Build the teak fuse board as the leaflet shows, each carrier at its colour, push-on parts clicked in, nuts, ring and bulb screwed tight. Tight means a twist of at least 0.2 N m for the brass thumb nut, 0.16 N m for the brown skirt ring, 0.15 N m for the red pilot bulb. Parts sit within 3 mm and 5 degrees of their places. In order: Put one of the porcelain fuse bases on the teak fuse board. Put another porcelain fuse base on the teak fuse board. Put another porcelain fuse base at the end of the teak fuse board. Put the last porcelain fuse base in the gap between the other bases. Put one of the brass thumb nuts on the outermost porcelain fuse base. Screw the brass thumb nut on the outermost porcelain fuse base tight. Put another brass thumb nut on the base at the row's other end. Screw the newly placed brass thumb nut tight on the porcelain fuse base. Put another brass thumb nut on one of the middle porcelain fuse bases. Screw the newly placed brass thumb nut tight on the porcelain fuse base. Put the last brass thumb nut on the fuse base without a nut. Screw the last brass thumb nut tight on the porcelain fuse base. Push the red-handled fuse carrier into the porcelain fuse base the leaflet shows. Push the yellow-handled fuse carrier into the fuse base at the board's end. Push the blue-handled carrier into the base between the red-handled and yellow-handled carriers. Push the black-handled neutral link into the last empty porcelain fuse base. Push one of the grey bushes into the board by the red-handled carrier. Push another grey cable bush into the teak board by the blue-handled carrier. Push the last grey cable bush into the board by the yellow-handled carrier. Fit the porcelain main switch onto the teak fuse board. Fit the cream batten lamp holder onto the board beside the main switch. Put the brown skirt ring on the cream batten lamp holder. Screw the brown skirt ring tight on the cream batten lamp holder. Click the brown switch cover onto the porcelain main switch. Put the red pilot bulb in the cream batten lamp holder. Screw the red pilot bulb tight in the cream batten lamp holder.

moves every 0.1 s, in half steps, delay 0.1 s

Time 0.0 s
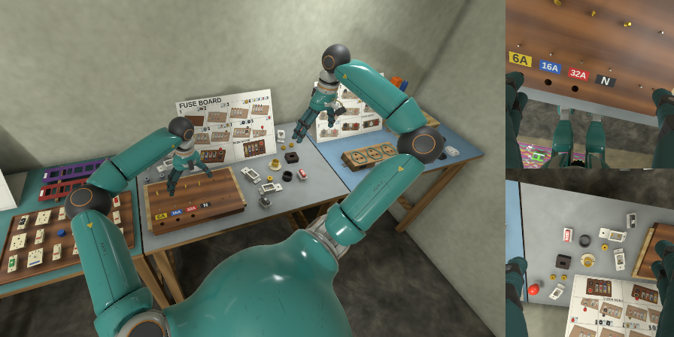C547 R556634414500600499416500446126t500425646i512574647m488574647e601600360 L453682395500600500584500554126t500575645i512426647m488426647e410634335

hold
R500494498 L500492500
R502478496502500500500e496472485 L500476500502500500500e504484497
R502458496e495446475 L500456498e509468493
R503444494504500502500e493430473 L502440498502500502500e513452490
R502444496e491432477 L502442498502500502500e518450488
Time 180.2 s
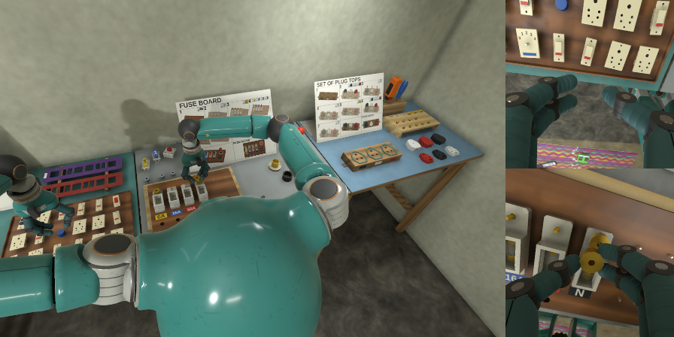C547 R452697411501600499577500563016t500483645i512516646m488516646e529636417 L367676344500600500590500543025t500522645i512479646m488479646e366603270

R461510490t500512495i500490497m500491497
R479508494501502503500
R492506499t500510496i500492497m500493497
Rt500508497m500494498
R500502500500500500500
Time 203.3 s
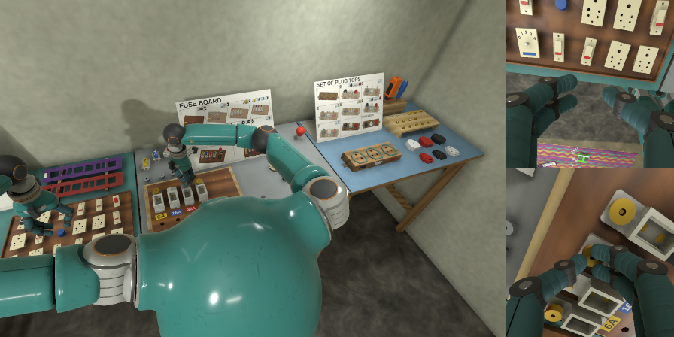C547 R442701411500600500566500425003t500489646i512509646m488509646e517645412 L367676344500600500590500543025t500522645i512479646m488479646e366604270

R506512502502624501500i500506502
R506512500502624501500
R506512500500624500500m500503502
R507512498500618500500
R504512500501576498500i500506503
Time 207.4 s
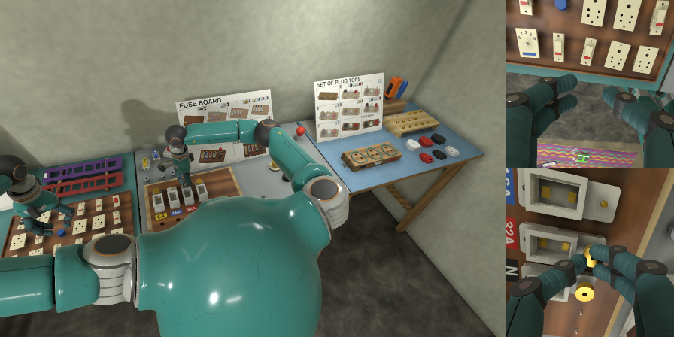C547 R443701409499600501462499593003t500489646i512508646m488510646e518639413 L367676344500600500590500543025t500522645i512479646m488479646e366603270

R499510497498626499500i500504502
R498510499498626499500m500501502
R498510499500624500500i500505502
R498510499500624500500
R497510501500624500500i500505502
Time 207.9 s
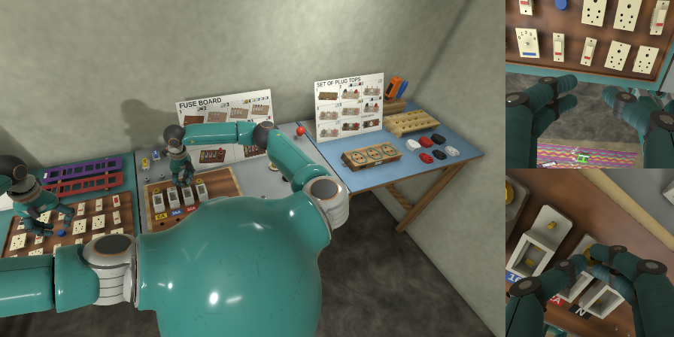C547 R442701410500600500567500574003t500489646i512508646m488509646e517640412 L367676344500600500590500543025t500522645i512479646m488479646e366604270

R499510502499624502500i500505502
R501512503499624502500m500502502e501524498
R500512504500624500500i500505502
R501512503500624500500i500506502
R503512503500624500500m500503502
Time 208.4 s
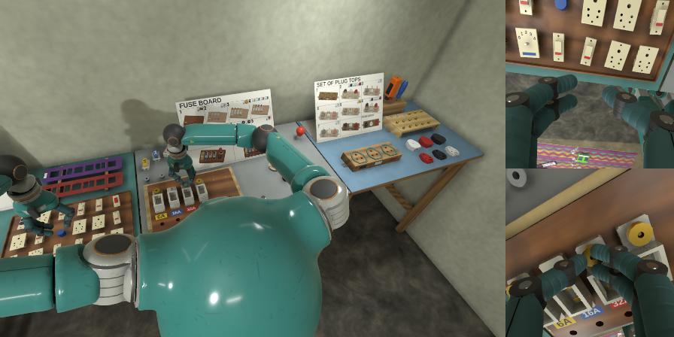C547 R441701411500600500598500483003t500489646i512509646m488509646e516643412 L367676344500600500590500543025t500522645i512479646m488479646e366604270

R503512503500624500500
R503512503502624501500m500504502
R506512502502624501500i500506502
R506512500500624500500e504528495
R506512500500624500500m500504502
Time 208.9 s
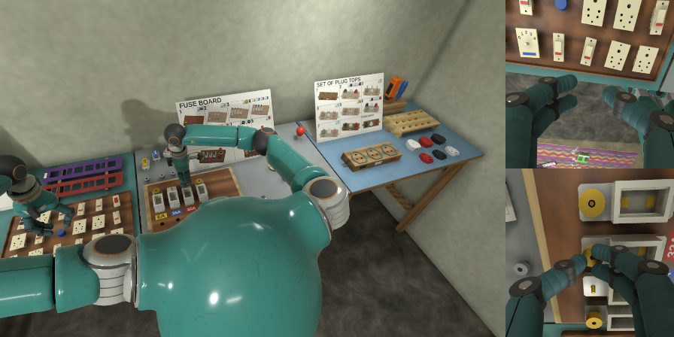C547 R442701411500600500527500404003t500489646i512510646m488509646e517646412 L367676344500600500590500543025t500522645i512479646m488479646e366604270

R506512500500624500500
R507512498501616498500
R505512498501576498500
R503512499501530498500i500506503
Rm500504503
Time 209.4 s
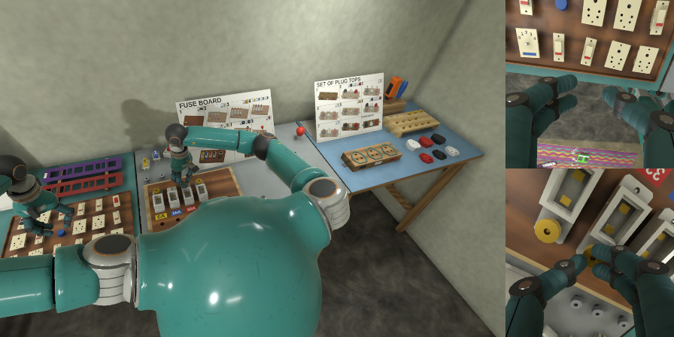C547 R443701411500600500443500418004t500489646i512510646m488510646e517650411 L367676344500600500590500543025t500522645i512479646m488479646e366603270

hold
R502512501m500504502
R502504501
R502498501499494497500
R500496500498454499500
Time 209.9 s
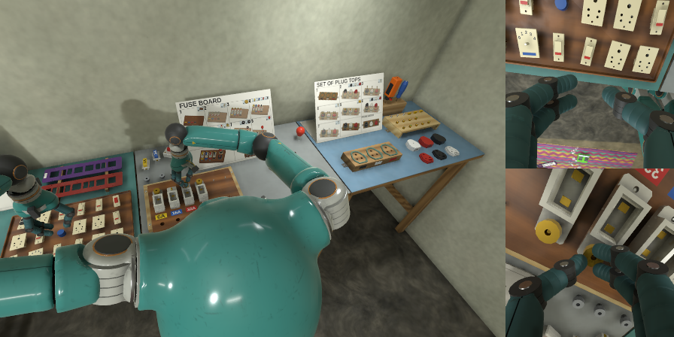C547 R443701411500600500443500418005t500489646i512511647m488511647e517650411 L367676344500600500590500543025t500522645i512479646m488479646e366604270

R497498501500412500500
R496500500500392500500i500499499m500498499
R496502500500388500500i500496498m500497498
R496500500500386500500i500495498
R496500499500386500500
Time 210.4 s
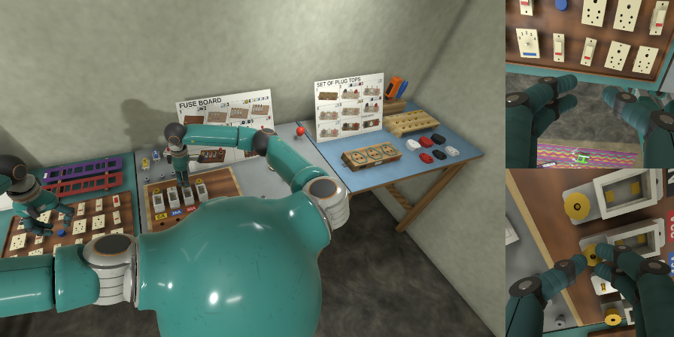C547 R442700411500600500523500403006t500489646i512513648m488511647e517647412 L367676344500600500590500543025t500522645i512479646m488479646e366603270

R497502497501386498500
R497502497499386497500
R497502497498386499500e498496499
R498500495498384499500
R500500494500386500500
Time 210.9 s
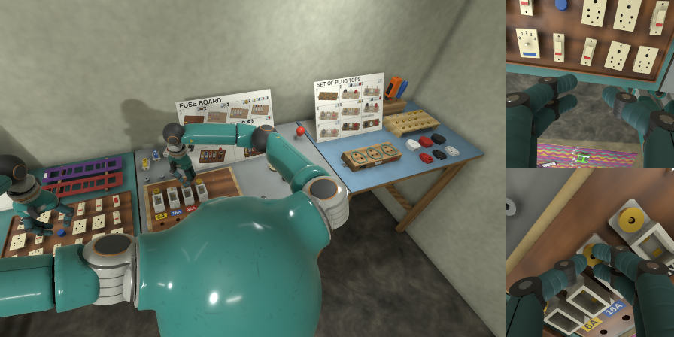C547 R441700411500600500596500472004t500489646i512510647m488510647e516643412 L367676344500600500590500543025t500522645i512479646m488479646e366603270

R501500496500386500500
R501502496500386500500
R501502496498386499500
R503502497499386497500
R504502500500392500500
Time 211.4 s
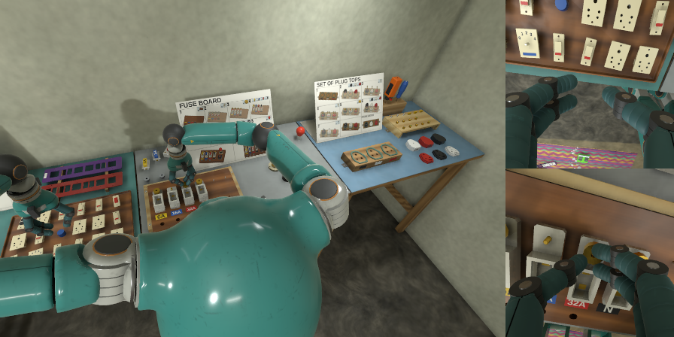C547 R442700409500600500565500576004t500489646i512510647m488510647e517640412 L367676344500600500590500543025t500522645i512479646m488479646e366603270

R503508499500432500500
R500516500500482500500
R498512499500542500500
R496512500500588500500e497520497
R496512500497610501500
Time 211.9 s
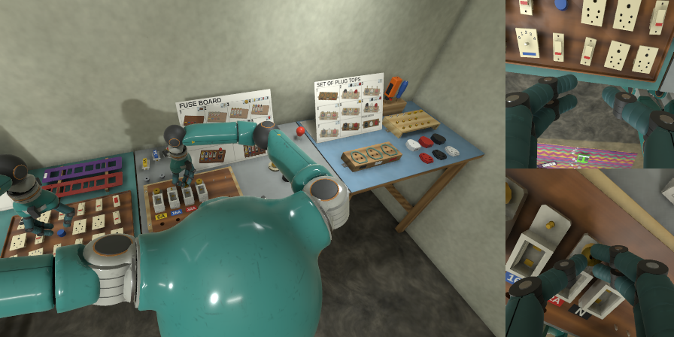C547 R442701410500600501558499582003t500489646i512509646m488510646e517640413 L367676344500600500590500543025t500522645i512479646m488479646e366603270

R497510501499616502500i500502501
R497510501499618502500m500499501
R497510503500618500500i500503501
R499510504500616500500
R500512504499616502500
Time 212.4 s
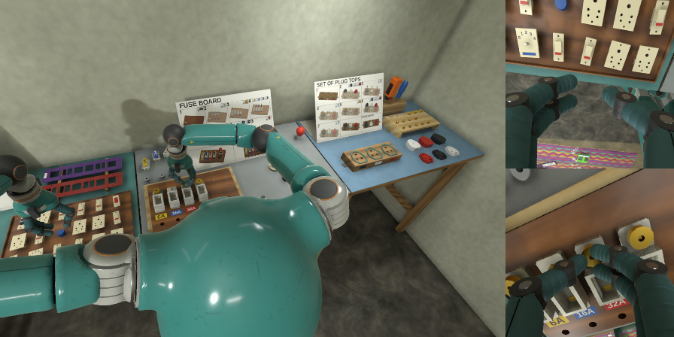C547 R442701410500600500600500491004t500489646i512509646m488511646e516643412 L367676344500600500590500543025t500522645i512479646m488479646e366604270

R500512504501616503500i500503502
R502512505502616501500m500499502
R503512503500618500500i500504502e502524494
R503512503500618500500e502528494
R503514503502618501500m500498501
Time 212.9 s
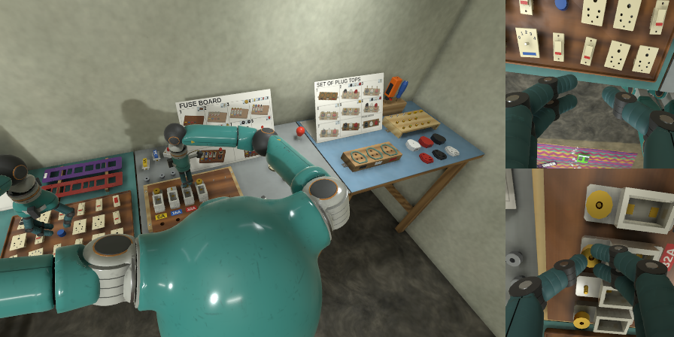C547 R442701411500600499542499409004t500489646i512510647m488511647e517646412 L367676344500600500590500543025t500522645i512479646m488479646e366603270

R503514503502618501500
R501514503502616501500i500501500
R503514503501610498500i500499499m500497500
R502514505501572498500i500498499
R502514507503530499500
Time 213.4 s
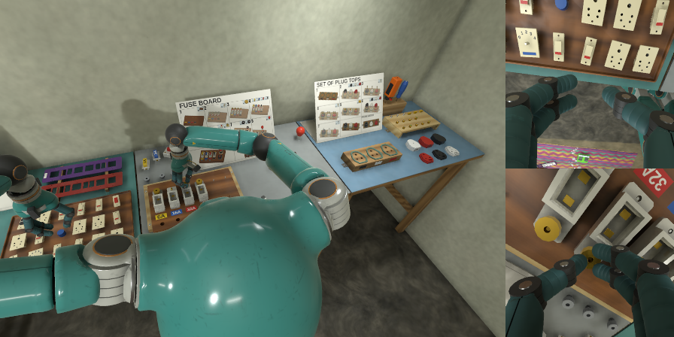C547 R443701410500600499447499415004t500489646i512510647m488510647e518651411 L367676344500600500590500543025t500522645i512479646m488479646e366604270

hold
Rm500499501
R502510507
R502502507
R502494507501494498500t500496500i500504500m500503501
R500494504501454498500t500488500i500512500m500513500
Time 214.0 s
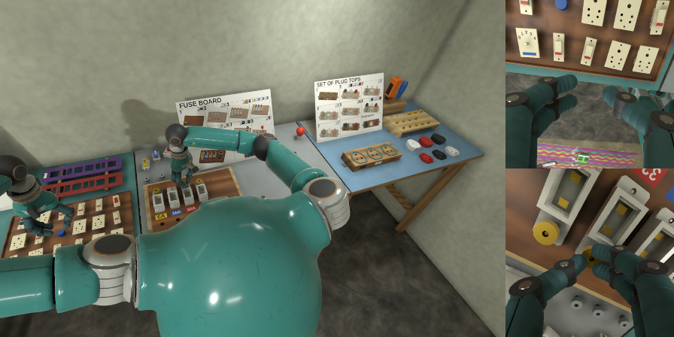C547 R443701411500600500443500418004t500489646i512510646m488510647e518651411 L367676344500600500590500543025t500522645i512479646m488479646e366604270

R500494500501410498500
R501498498501388498500
R499502497498384499500m500504499
R498502499498384499500
R498500499498384499500e499492502
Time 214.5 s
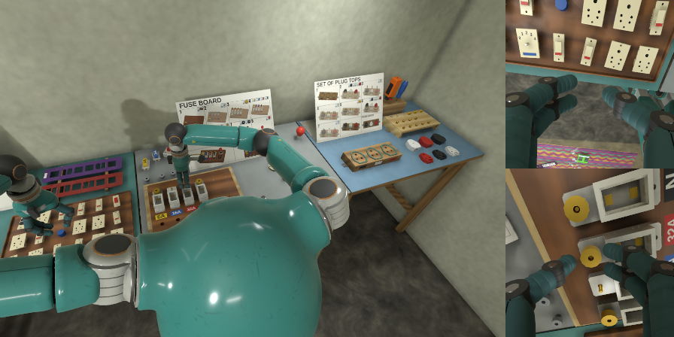C547 R443700411500600500536500407027t500477646i512522647m488522647e518646412 L367676344500600500590500543025t500522645i512479646m488479646e366603270

R499502497500382500500
R499502497500382500500
R498500499500384500500
R498500499499382497500
R501502498499384497500
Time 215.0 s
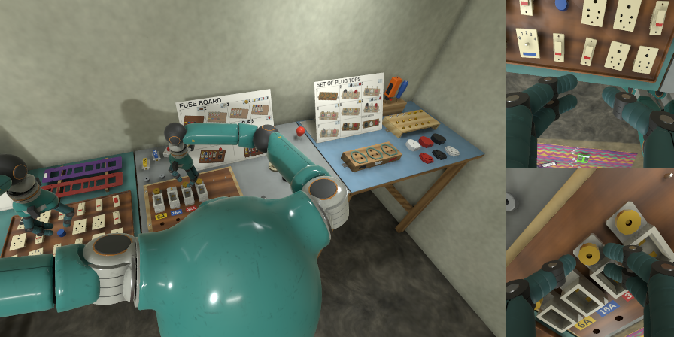C547 R442700410500600500597500477028t500477646i512522647m488522646e518644412 L367676344500600500590500543025t500522645i512479646m488479646e366603270

R499500497500382500500
R498502499500382500500
R499502497498392499500
R499502497498432499500
R500500500500474500500
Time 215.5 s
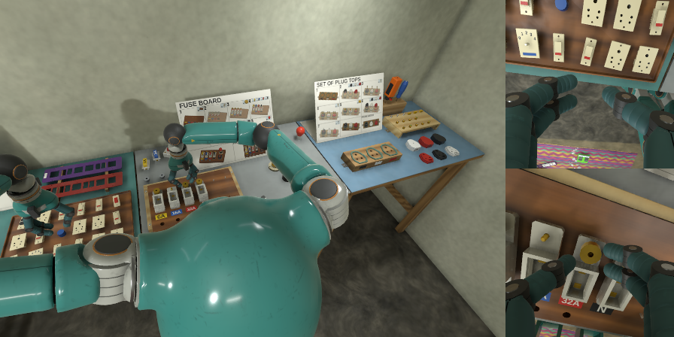C547 R442700410500600500570500571028t500477646i512522647m488522646e517641413 L367676344500600500590500543025t500522645i512479646m488479646e366603270

hold
hold
R500510500
R503520499
R503522499
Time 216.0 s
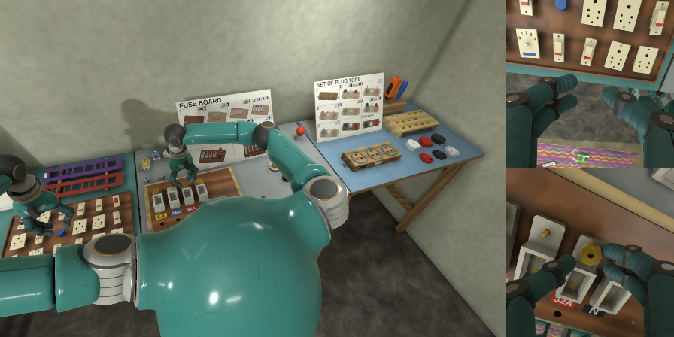C547 R442701410500600500567500574028t500477646i512522647m488522646e517640413 L367676344500600500590500543025t500522645i512479646m488479646e366603270

R500516500t500505500i500496500m500496500
R500510500i500495500
R500506500t500505500i500495500m500496500
Rt500505500i500495500m500496500
Rt500501500i500499500m500496500
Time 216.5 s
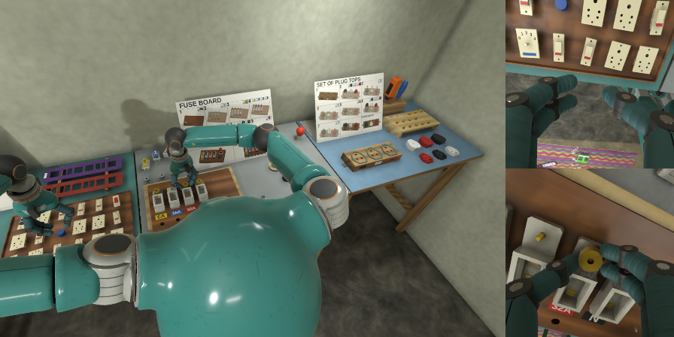C547 R442704410500600500567500574019t500481646i512518647m488518646e517642413 L367676344500600500590500543025t500522645i512479646m488479646e366603270

Rm500496501
R500502500500502500500t500500499m500496500
R500502500500516500500m500495500
R500500500500532500500t500502499m500499499
R500500500500538500500t500514495i500489496m500490496e499510497
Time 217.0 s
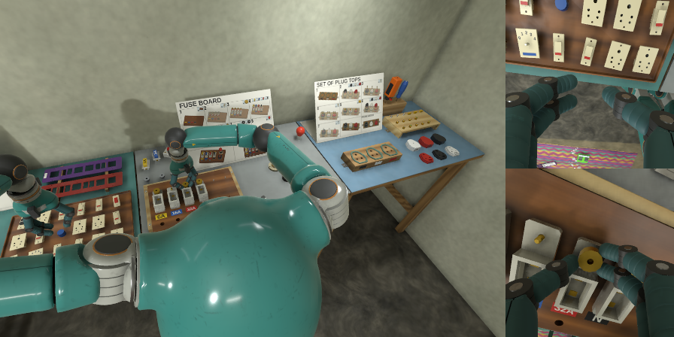C547 R442704410500600500573500569018t500481645i512518647m488514647e517643413 L367676344500600500590500543025t500522645i512479646m488479646e366603270

R498500499500536500500t500524489i500482493m500483492
R499500502500524500500t500522490m500485493
Rt500523489i500480492m500486494
Rt500526487i500477490m500485493
Rt500528484i500475488m500483492
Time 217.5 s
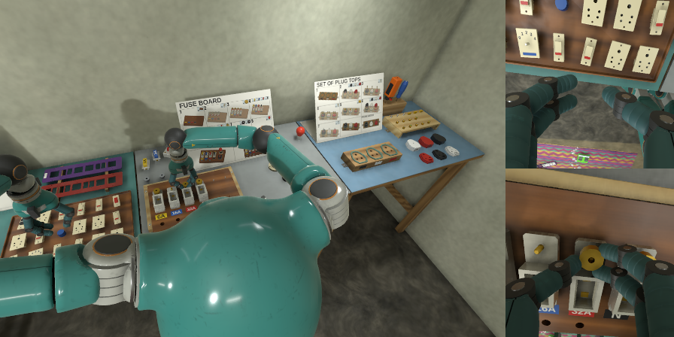C547 R442704409500600500585500552011t500484645i512517646m488510645e517644412 L367676344500600500590500543025t500522645i512479646m488479646e366603270

Rt500523489i500480492m500486494
R500498504t500508497i500493498m500496498
Rt500499500i500501500m500501500
Rt500498500i500502500m500503500
R500498504502498501500t500497500i500503500m500503500
R500498504502486501500t500497500i500503500m500504500
R501498503500472500500
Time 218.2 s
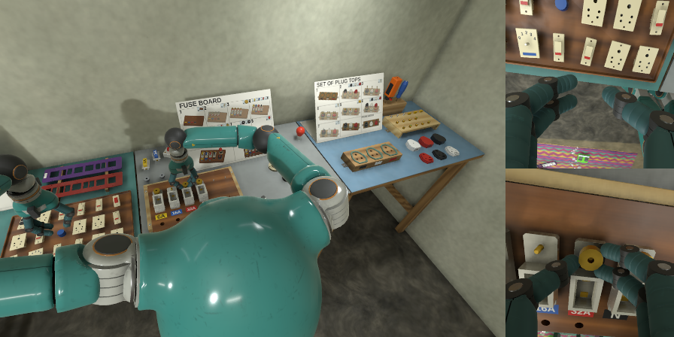C547 R442704410500600500585500553018t500481645i512519647m488512645e517644412 L367676344500600500590500543025t500522645i512479646m488479646e366603270

R500500500498464499500i500501500
R500500500500464500500t500504500i500495500m500503501
R500500500500478500500
R500502500t500504500i500495500
R500502500t500501500i500499500
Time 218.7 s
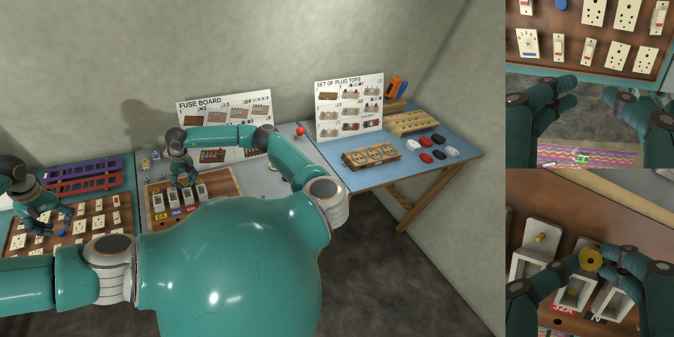C547 R442704410500600500569500573018t500482646i512518647m488516646e518643413 L367676344500600500590500543025t500522645i512479646m488479646e366603270

Rt500512495i500490496m500491497
Rt500524488i500480491m500482493
R500500500500502500500t500532481i500473487m500476489
R500500500500516500500m500479490
R499500502500532500500t500528485i500475489m500483492
R499498504502540501500t500529483i500472487m500486493
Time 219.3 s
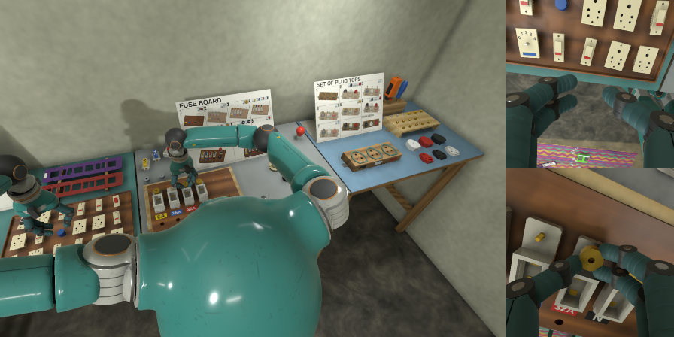C547 R443705409500600500572500569010t500485644i512517646m488508644e517643412 L367676344500600500590500543025t500522645i512479646m488479646e366604270

R499498504502538501500
R500498504500524500500
hold
R500498504500504500500
hold
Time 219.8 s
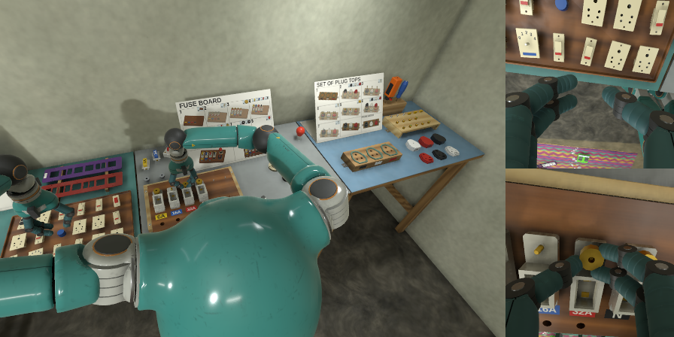C547 R442704409500600500586500551010t500485644i512517646m488508643e517644412 L367676344500600500590500543025t500522645i512479646m488479646e366603270

Rt500523488i500478490m500490495
Rt500508497i500492498m500496499
R500496504t500499500i500501500m500501500
Rt500498500i500502500m500502500
R500498504500500500500t500498500i500503500m500503500
R500498504500486500500
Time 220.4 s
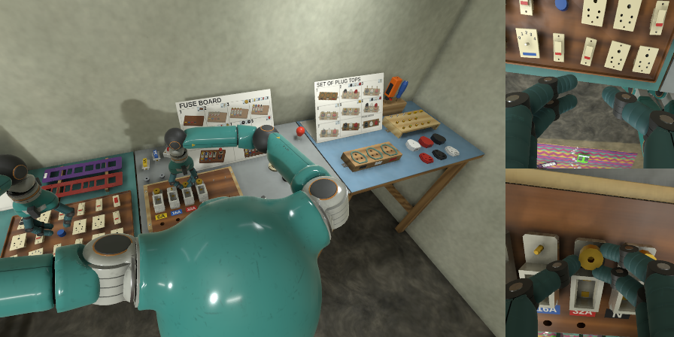C547 R442704409500600500586500550016t500482645i512519647m488510644e517644412 L367676344500600500590500543025t500522645i512479646m488479646e366603270

R500498504500470500500t500499500m500502500
R499498502500462500500t500499499m500502500
R499500502500462500500t500502501i500495500m500502503
R499500504500476500500m500501503
Ri500495500m500505502
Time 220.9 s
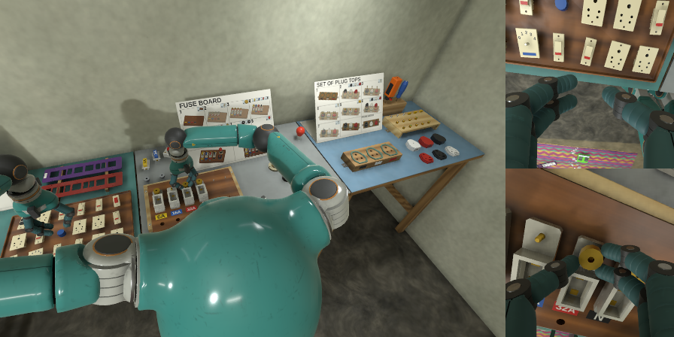C547 R443704410500600500570500572017t500481645i512519647m488514646e517643412 L367676344500600500590500543025t500522645i512479646m488479646e366603270

R500502500t500504498i500496498m500497498
Rt500517492i500486494m500486494
Rt500523488i500481492m500482492
R500500500500502500500
R500500500500516500500i500481493m500485494
